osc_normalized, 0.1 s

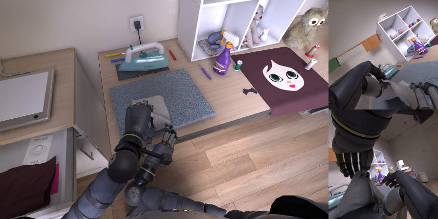R 400 -3 821, 96 -3 -26, 13 -82 56, 67, tips 15 6 125, 22 88 125, 4 88 125, -13 88 122, -27 88 109. L 436 28 893, 65 -15 -74, -73 15 -67, 0, tips 16 -44 122, 21 -58 126, 4 -57 124, -13 -52 121, -27 -53 109. Base. Head -4 55. Camera 122 -5 1362, 57 -4 -82, -7 -100 0

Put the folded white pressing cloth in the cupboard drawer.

[0.029, -0.004, 0.002, -0.001, -0.006, -0.011, -0.40, 0.000, 0.000, 0.000, 0.000, 0.000, 0.000, 0.000, 0.000, 0.000, 0.000, 0.000, 0.000, 0.000, 0.000, 0.000, 0.000, 0.000, 0.000, 0.000, 0.000, 0.000, 1.00, 0.000, 0.000, 0.000, 0.000, 0.000, 0.000, 0.000, 0.000, 0.000, 0.000, 0.000, 0.000, 0.000, 0.000, 0.000, 0.000, 0.000, 0.000, 0.000, 0.000]
